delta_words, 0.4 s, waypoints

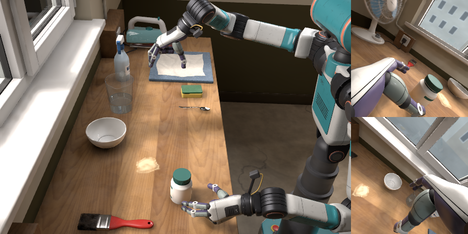R -11 582 1092, 0 100 0, -100 0 2, 93, tips 15 -10 122, 24 103 119, 6 105 123, -9 32 78, -18 32 71. L 95 821 712, -64 34 69, 73 0 68, 93, tips 15 10 122, 23 -103 119, 6 -105 123, -9 -31 79, -18 -32 71. Camera 897, 2 59 80, 100 -3 0

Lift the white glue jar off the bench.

R right 0t500500500i499500500m500500500r500500499l500500500 L left 26 down 13 away 28 tipaway 0 close 2t500490502i500504502m500505500r500501497l501500499
